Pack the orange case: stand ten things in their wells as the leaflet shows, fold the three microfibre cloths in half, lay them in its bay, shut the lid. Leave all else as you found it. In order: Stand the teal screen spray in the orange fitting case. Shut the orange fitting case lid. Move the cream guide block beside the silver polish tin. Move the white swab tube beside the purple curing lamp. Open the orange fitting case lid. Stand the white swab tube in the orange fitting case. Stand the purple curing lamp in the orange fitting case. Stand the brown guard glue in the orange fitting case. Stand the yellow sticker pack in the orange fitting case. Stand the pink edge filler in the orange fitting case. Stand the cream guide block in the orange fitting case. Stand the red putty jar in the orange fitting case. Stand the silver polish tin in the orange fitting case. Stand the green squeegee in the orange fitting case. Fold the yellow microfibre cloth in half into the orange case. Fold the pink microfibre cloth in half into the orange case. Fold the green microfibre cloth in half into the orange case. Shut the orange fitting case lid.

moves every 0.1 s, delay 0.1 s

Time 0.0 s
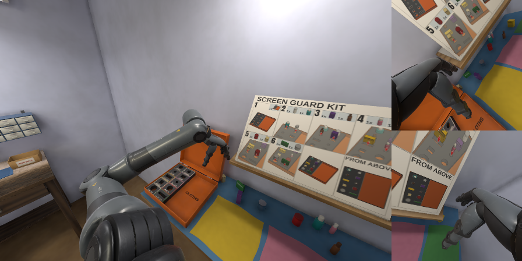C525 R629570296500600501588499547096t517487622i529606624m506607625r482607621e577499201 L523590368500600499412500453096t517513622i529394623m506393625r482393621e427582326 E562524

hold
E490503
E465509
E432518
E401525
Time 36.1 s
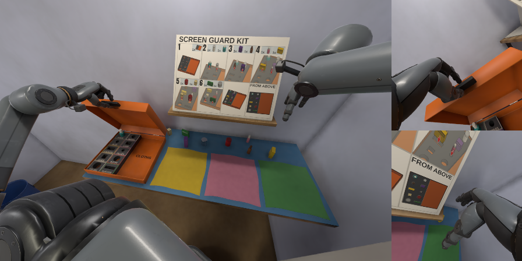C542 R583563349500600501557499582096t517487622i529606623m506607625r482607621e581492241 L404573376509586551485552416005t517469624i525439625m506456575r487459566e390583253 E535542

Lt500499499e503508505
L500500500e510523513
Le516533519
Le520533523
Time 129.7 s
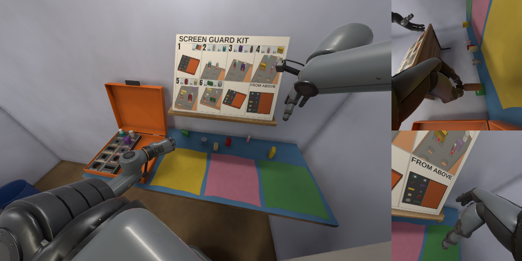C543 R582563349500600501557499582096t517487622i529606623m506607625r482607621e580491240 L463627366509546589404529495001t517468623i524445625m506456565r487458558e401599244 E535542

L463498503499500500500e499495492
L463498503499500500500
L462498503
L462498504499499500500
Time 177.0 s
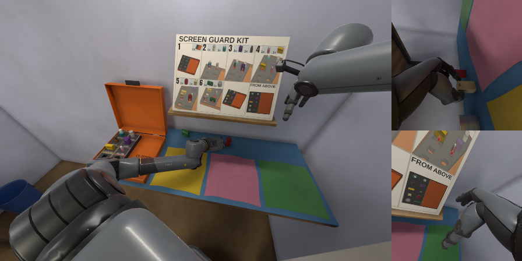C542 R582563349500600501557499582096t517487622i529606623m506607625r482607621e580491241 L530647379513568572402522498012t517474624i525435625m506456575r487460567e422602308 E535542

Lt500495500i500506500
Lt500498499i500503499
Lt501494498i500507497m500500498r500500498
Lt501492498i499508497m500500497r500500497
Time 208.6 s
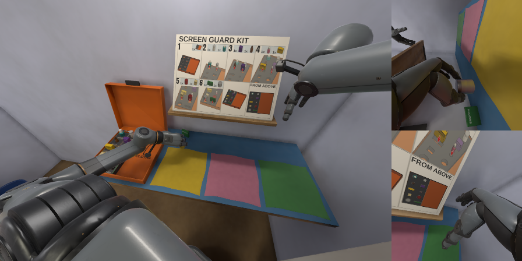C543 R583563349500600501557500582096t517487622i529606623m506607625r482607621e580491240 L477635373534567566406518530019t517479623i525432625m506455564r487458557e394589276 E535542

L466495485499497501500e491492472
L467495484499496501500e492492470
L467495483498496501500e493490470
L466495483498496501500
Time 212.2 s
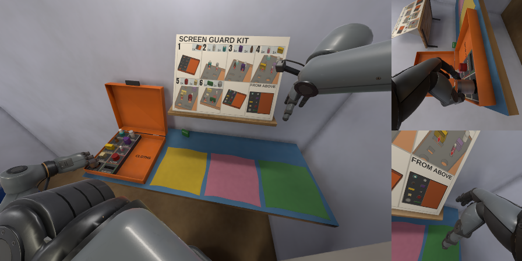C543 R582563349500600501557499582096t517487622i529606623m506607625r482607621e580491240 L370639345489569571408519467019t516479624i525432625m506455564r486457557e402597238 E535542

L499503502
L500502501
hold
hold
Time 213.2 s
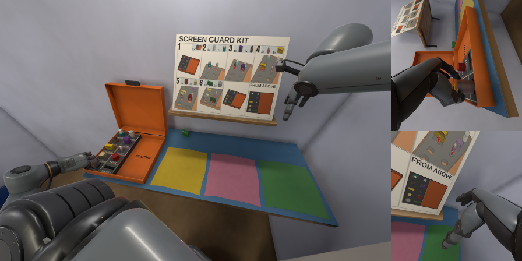C543 R582563349500600501557499582096t517487622i529606623m506607625r482607621e580491240 L370640346489569571408519467019t516479624i525432625m506455564r486457557e402597238 E535542

L500501500
L500503500
L500505500
L500505500
L501506500
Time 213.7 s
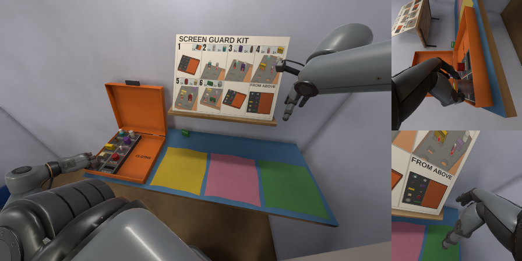C543 R582563349500600501557499582096t517487622i529606623m506607625r482607621e580491240 L370642346489569571408519467019t516479624i525432625m506455564r486457557e402598239 E535542

L501506500
L500505499
L499504499
L500503500
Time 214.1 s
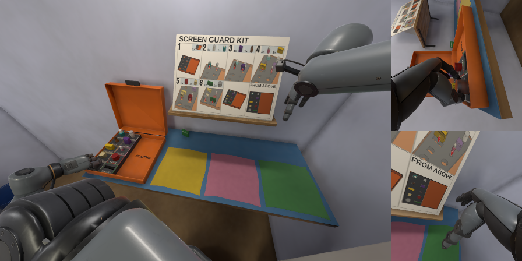C543 R582563349500600501557499582096t517487622i529606623m506607625r482607621e580491240 L370644346489569571408519467019t516479624i525432625m506455564r486457557e403599239 E535542

L500502500
hold
hold
hold
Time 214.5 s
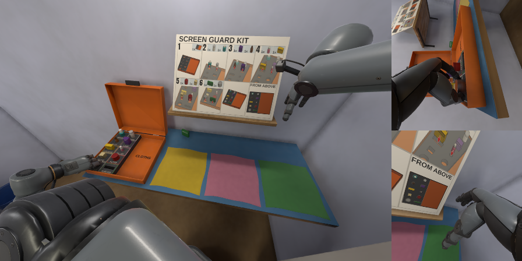C543 R582563349500600501557499582096t517487622i529606623m506607625r482607621e580491240 L370645346489569571408519467019t516479624i525432625m506455564r486457557e403599240 E535542

Lt501495499i499505499
Lt501500500i500501500
Lt500501500i500499500
Lt500501500i500498500
Lt500502500i500498500
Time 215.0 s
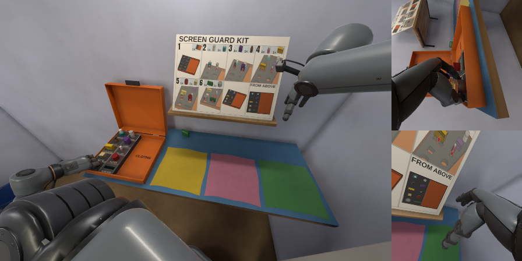C543 R582563349500600501557499582096t517487622i529606623m506607625r482607621e580491240 L370645346489569571408519467022t516481624i526430625m506455564r486457557e403599240 E535542

Lt500503500i500497500
Li500497500m500500501
Lt500499500i500497500m500501505r500501504
Lm500502507r500503506
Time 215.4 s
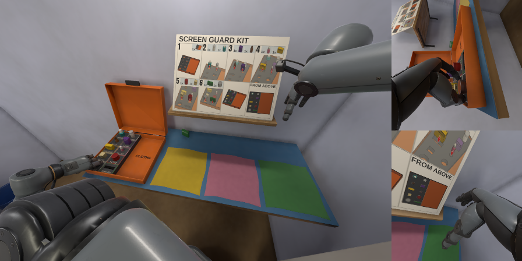C542 R582563349500600501557499582096t517487622i529606623m506607625r482607621e580491240 L370645346489569571408519467025t516483624i526427625m506455565r486457557e403599240 E535542

Lm500501508r500503507
Lm500500506r500501505
Lm500499504r500500504
hold
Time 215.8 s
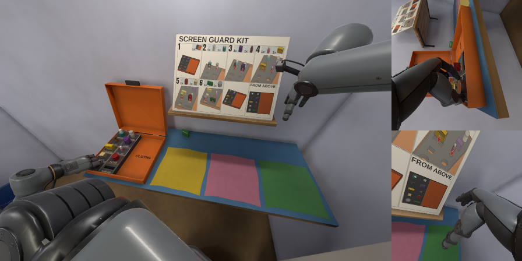C542 R582563349500600501557499582096t517487622i529606623m506607625r482607621e580491240 L370645346489569571408519467024t516481624i526426625m506456573r487460565e403599240 E535542

Lr500500502
Lm500500501
L500496500
L500490500
L500482500e498496496
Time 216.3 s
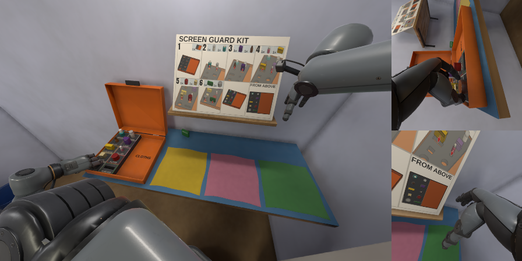C543 R582563349500600501557499582096t517487622i529606623m506607625r482607621e580491240 L370644346489569571408519467024t516481624i526426625m506456575r487460567e403599240 E535542

L500475500e497494495
L502477502501498499500
L504486505504494496500
L509494508507491494500
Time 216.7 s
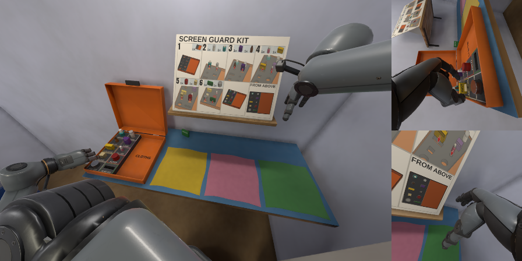C542 R582563349500600501557499582096t517487622i529606623m506607625r482607621e580491241 L370635347488569572409520465024t516481624i526426625m506456575r487460567e402597238 E535542

L513497513508491494500
L515497516507491494500
L516498516507490494500
L515497515507490494500
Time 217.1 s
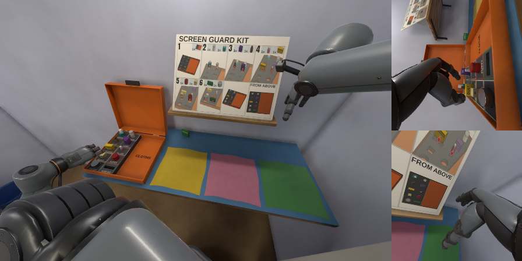C543 R582563349500600501557499582096t517487622i529606623m506607625r482607621e580491240 L377633354482561577418534454024t516481624i526426625m506456575r487460567e410605236 E535542

L513496512507491494500
L512494510506491493500
L512494509506491492500
L512494509506491493500
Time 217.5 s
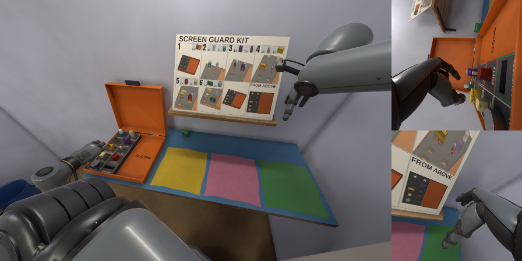C542 R582563349500600501557499582096t517487622i529606623m506607625r482607621e580491240 L381630359478557579428546448024t516481624i526426625m506456575r487460567e416609236 E535542

L512494509505491493500
L512493508505490492500
L512493508505491491500
L512494507504491491500
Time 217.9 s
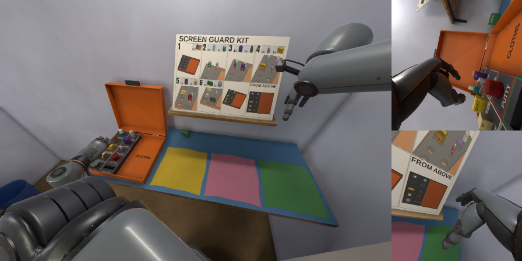C543 R582563349500600501557499582096t517487622i529606623m506607625r482607621e580491240 L386627363473553580442558442024t516481624i526426625m506456575r487460567e424614235 E535542

L514494508504491491500
L515494508503491491500
L517494508503492490500
L520495510502493490500e514506503
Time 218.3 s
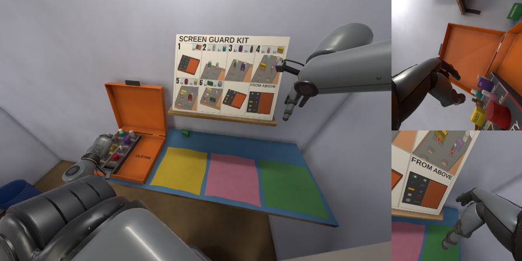C543 R582563349500600501557499582096t517487622i529606623m506607625r482607621e580491240 L393624367470553579462569439024t516481624i526426625m506456575r487460567e432619236 E535542

L524496512501494490500
L528496514500496491500
L530498515499498493500
L531499515499500495500
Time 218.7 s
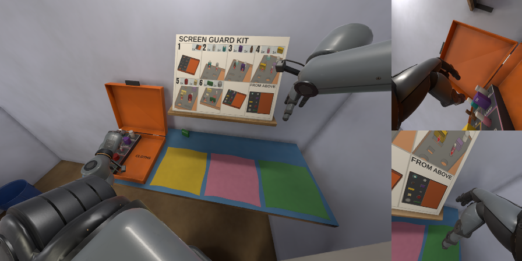C543 R582563349500600501557499582096t517487622i529606623m506607625r482607621e580491240 L405623373472557577475573437024t516481624i526426625m506456575r487460567e433619237 E535542

L532500514499502497500
L532501513498504498500
L533502512497505499500
L532503511497506500500
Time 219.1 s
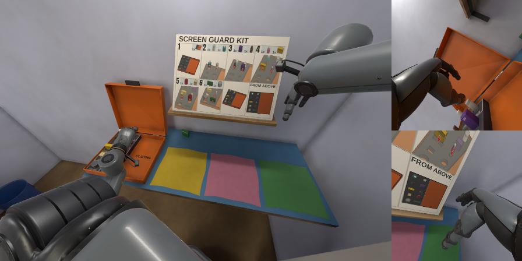C543 R582563349500600501557499582096t517487622i529606623m506607625r482607621e580491240 L419624378478561576475572436024t516481624i526426625m506456575r487460567e425617239 E535542

L533504510497506501500
L533504508497506502500
L534504507497506502500e476488515
L534504507497506502500e477488518
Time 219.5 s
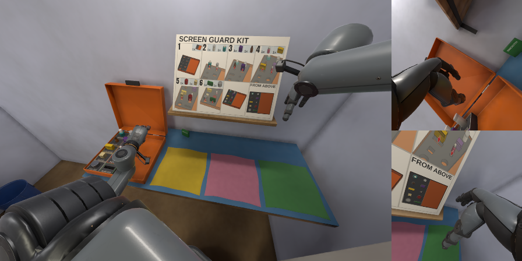C543 R582563349500600501557499582096t517487622i529606623m506607625r482607621e580491240 L434626382483564575468569435024t516481624i526426625m506456575r487460567e414612245 E535542

L534505506497506503500e478488521
L534505506497505503500e480488524
L534504506497504504500e482488527
L535504507496504505500e485488532
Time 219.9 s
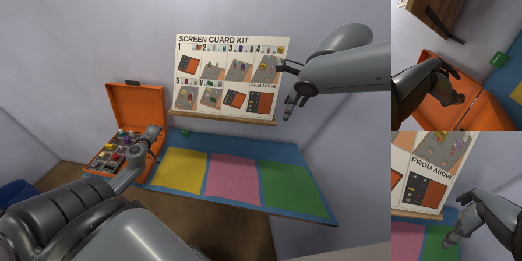C542 R582563349500600501557499582096t517487622i529606623m506607625r482607621e580491240 L449628385485566573460564434024t516481624i526426625m506456575r487460567e406607255 E535542

L535505508495502505500e489490536
L534506511494500506500e495493542
L531507515494497508500e502496546
L526508518493495509500
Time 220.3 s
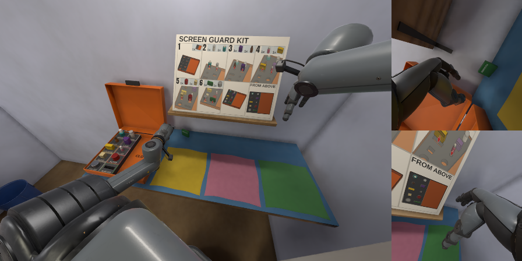C542 R582563349500600501557499582096t517487622i529606623m506607625r482607621e580491241 L463632390478570568454554429024t516481624i526426625m506456575r487460567e404604273 E535542

L521508520493493508500
L518508521493492508500
L517508521494492508500
L517508521494491507500
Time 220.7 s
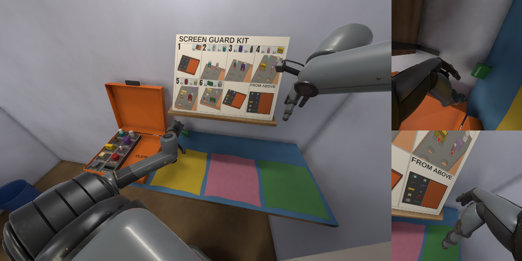C543 R582563349500600501557499582096t517487622i529606623m506607625r482607621e580491240 L471636399462573557457540420024t516481624i526426625m506456575r487460567e413607290 E535542

L519508520494491507500
L521506518494492506500e535505530
L521504514495493505500
L517501509496495505500
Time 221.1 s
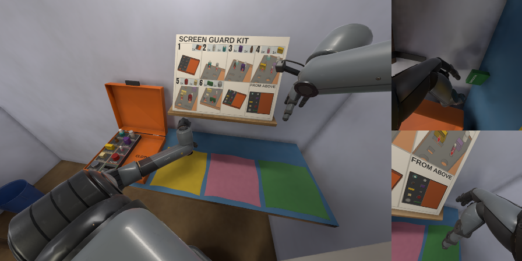C543 R582563349500600501557499582096t517487622i529606623m506607625r482607621e580491240 L479639406448573545464529411024t516481624i526426625m506456575r487460567e428610303 E535542

L513500506498496504500
L508500504499498502500
hold
hold
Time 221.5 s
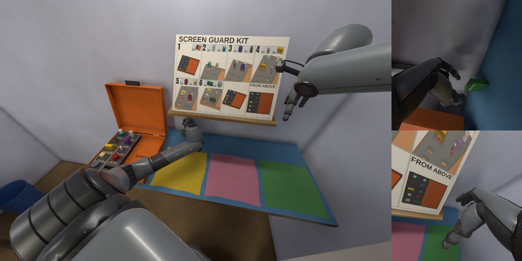C543 R582563349500600501557499582096t517487622i529606623m506607625r482607621e580491241 L482639408444572541466526410024t516481624i526426625m506456575r487460567e434611306 E535542

L500500499
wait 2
L501501501t501497500i500505500
L502503501i500504499
L502506502t501493499i500508498m500500498r500500498
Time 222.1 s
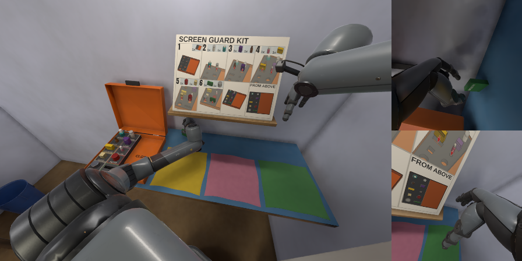C542 R582563349500600501557499582096t517487622i529606623m506607625r482607621e580491241 L483639408444572542466526410023t516481624i526427625m506456575r487460567e434611306 E535542

L503508502t500499500i500502500m500500501r500499500
L503509502500501499500t500497500i500504500m500500499r500500499
L501510501t499500500i500498501m500500501r500500501
L500509500t500499500
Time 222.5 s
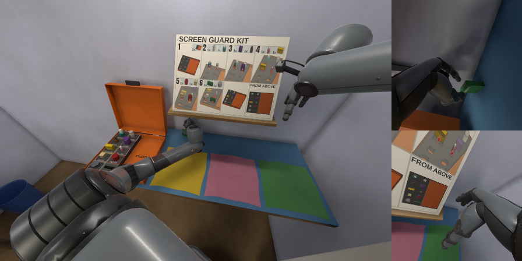C543 R582563349500600501557499582096t517487622i529606623m506607625r482607621e580491240 L484643409445572542466526410015t517477624i525433625m506456574r487460566e435611306 E535542

L500507500
L500504500
L500503500
hold
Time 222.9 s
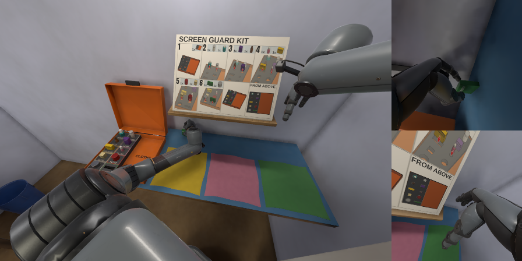C543 R582563349500600501557499582096t517487622i529606623m506607625r482607621e580491240 L484645409445572542465526410016t517476623i525431625m506456575r487460566e436612306 E535542

hold
hold
Lt500495500i500506500
hold
Li500506500
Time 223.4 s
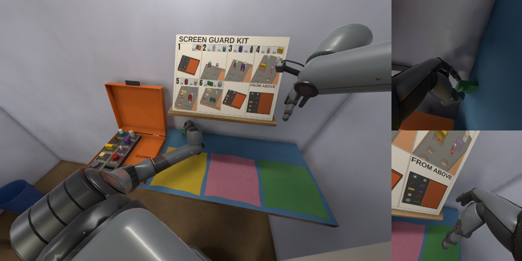C543 R582563349500600501557499582096t517487622i529606623m506607625r482607621e580491241 L484646409445572542465526410013t517474624i525434625m506456575r487460566e436612306 E535542

Lt500496500i500506500
Lt500496500i500506500
Lt500496500i500506500
Lt500496500i500506500
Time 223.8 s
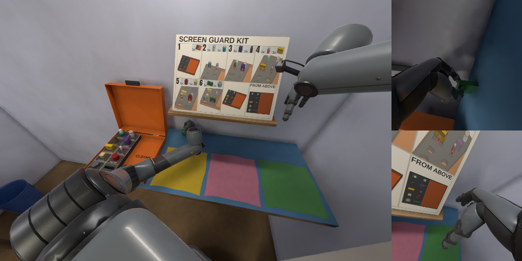C543 R582563349500600501557499582096t517487622i529606623m506607625r482607621e580491241 L484646409445572542465526410004t517469624i525441625m506456575r487460566e436612306 E535542

Lt500498500i500503500
Lt500497499i499505498
Lt501493498i500508496m500500497r500500497
Lt501491497i499510496
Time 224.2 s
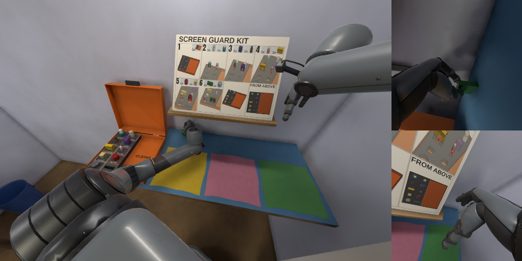C542 R582563349500600501557499582096t517487622i529606623m506607625r482607621e580491241 L484646409445572542465526410002t517469624i524444625m506456575r487460566e436612306 E535542

Lt501489497m500500497r500500497
Lm500500497r500500497
Lm500500497r500500497
Lt503491498m500500497r500500497
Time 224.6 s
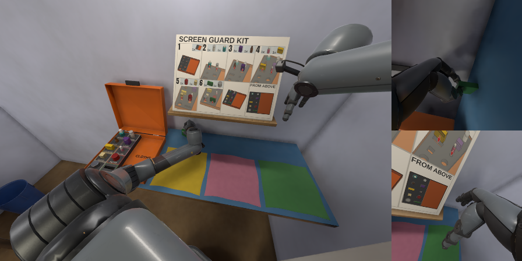C543 R582563349500600501557499582096t517487622i529606623m506607625r482607621e580491241 L484646409445572542465526410001t516467623i524444625m506456571r487460563e436612306 E535542

hold
Lm500500497r500499497
L500496499
L500491498
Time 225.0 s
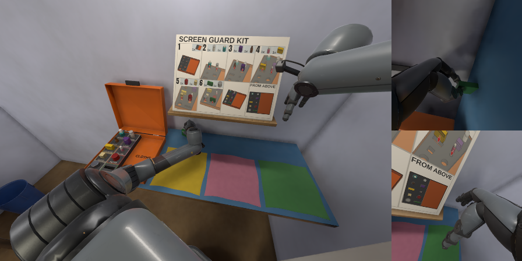C543 R582563349500600501557499582096t517487622i529606623m506607625r482607621e580491240 L484646409445572542465526410001t516467623i524444625m506456568r487459560e436612306 E535542

L496488493500500502500i499510496m500500497r500499498
L490489486500500504500
L485491480500500505500
L482491476500500505500e477497488
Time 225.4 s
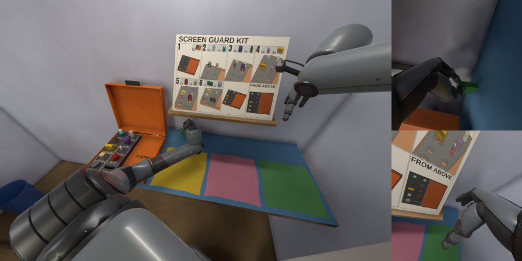C543 R582563349500600501557500582096t517487622i529606623m506607625r482607621e580491240 L481641405443570542464525410001t516467623i524444625m506456564r487458557e431611303 E535542

L480490474499499502500e476496486
L480489474497497499500e478497484
L481490477496496496500
L483492481496496493500
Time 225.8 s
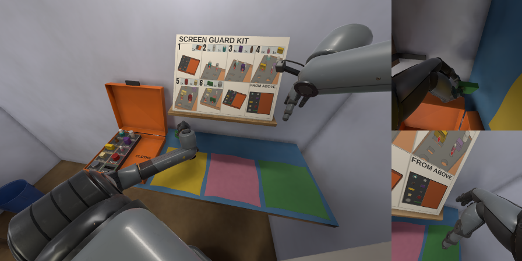C542 R583563349500600501557499582096t517487622i529606623m506607625r482607621e580491241 L472637394441571539466522409001t516467624i524444625m506456564r487458557e421610296 E535542

L484493484497496491500
L486494487497496490500
L487495489496496490500
L487495491497496490500
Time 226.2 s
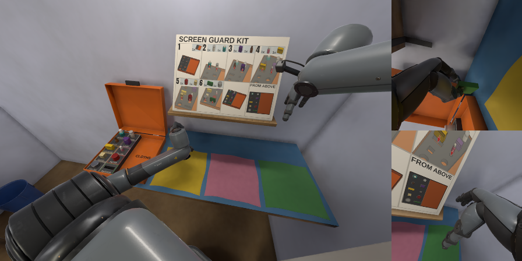C542 R583563349500600501557499582096t517487622i529606623m506607625r482607621e580491241 L466634387450580532474521406001t516467624i524444625m506456564r487458557e416610289 E535542

L487495491497497490500
L487495491498497490500
L486494490498497490500
L484494490498497490500
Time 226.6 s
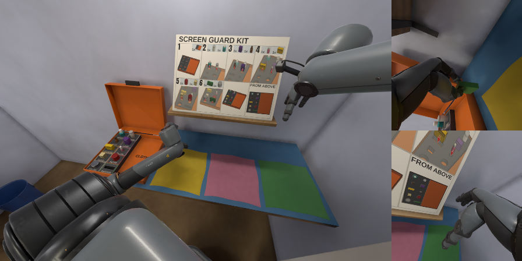C543 R582563349500600501557499582096t517487622i529606623m506607625r482607621e580491240 L461633383460587527481521404001t516467624i524444625m506456564r487458557e413610283 E535542

L480493489499497489500e487496478
L476492488501497490500
L473490486502499492500
L471490485503500494500
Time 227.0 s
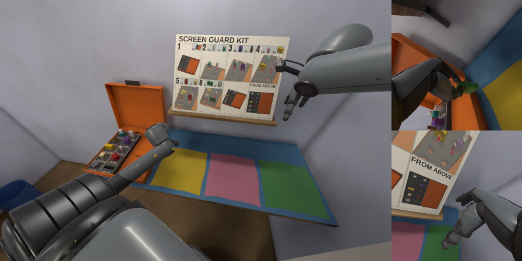C543 R582563349500600501557500582096t517487622i529606623m506607625r482607621e580491240 L452629377475593525489523403001t516467624i524444625m506456564r487458557e407608270 E535542

L471490485504500497500
L471490485505500500500
L471491485505501502500
L471492484505502505500
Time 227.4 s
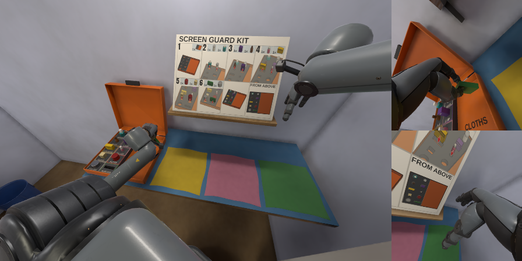C543 R582563349500600501557499582096t517487622i529606623m506607625r482607621e580491241 L440625371479593531490530405001t516467624i524444625m506456564r487458557e403603254 E535542

L472493484505503507500
L473495485504503509500e493482470
L474497485503502510500t504490497i499509497m500499499r500499500e494482472
L474499485503502511500
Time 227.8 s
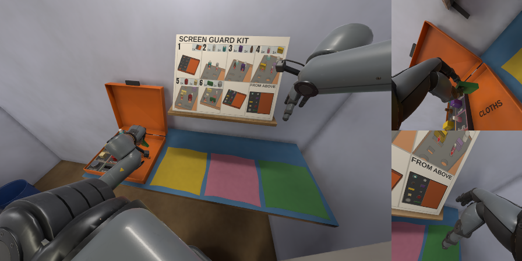C542 R583563349500600501557499582096t517487622i529606623m506607625r482607621e580491241 L427622364470587538482534408001t516467624i524444625m506456564r487458557e400596241 E535542

L474500485503501511500
L474501485502500510500
L473504484501499510500
L472507484500498509500
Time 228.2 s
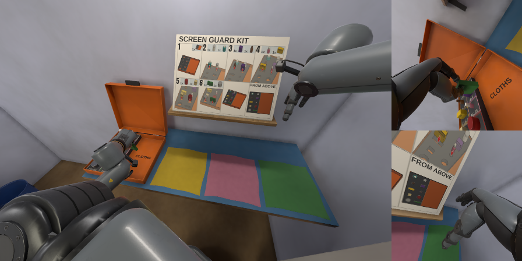C542 R582563349500600501557499582096t517487622i529606623m506607625r482607621e580491241 L415622358457580542476534409001t518467623i524443625m506455563r486457557e402592230 E535542

L472510485499497508500
L473511486499495506500
L474512486499493504500
L474513485499493504500e518509486
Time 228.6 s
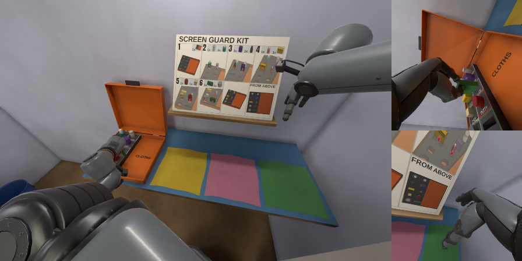C542 R582563349500600501557499582096t517487622i529606623m506607625r482607621e580491241 L403626351447575538477531408001t518467623i524443625m506455563r486457557e407591222 E535542

L477513485499493503500e521512487
L482512487499494502500t501491498e516510491
L487509490499495501500e510505494
L490507493499496501500e506503496
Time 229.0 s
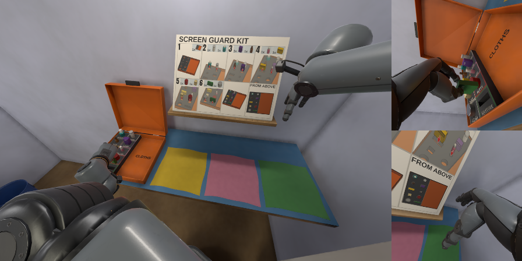C542 R582563349500600501557499582096t517487622i529606623m506607625r482607621e580491241 L393631345440574532485529405001t517467623i524443625m506455563r486457557e414595218 E535542

L494504496e504502498
hold
hold
L500500500
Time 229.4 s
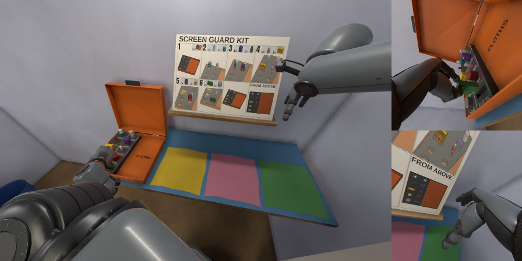C542 R582563349500600501557499582096t517487622i529606623m506607625r482607621e580491241 L391633343439574530488528405001t517467624i524444625m506455563r486457557e415596218 E535542

hold
L500500500500499500500
L499500500500498500500
L499501499500497500500
L499502499500495500500
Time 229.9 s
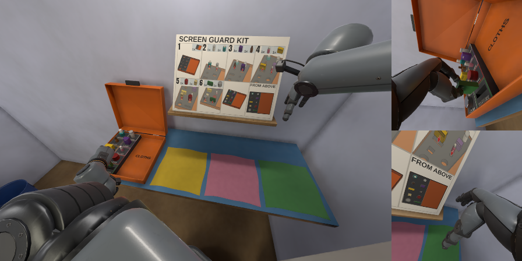C543 R582563349500600501557499582096t517487622i529606623m506607625r482607621e580491240 L391633343438574528490528404001t517467624i524444625m506455563r486457557e415597218 E535542

L499503499500494500500
L498505500500493500500
L499506500500493500500
L500505500500495501500
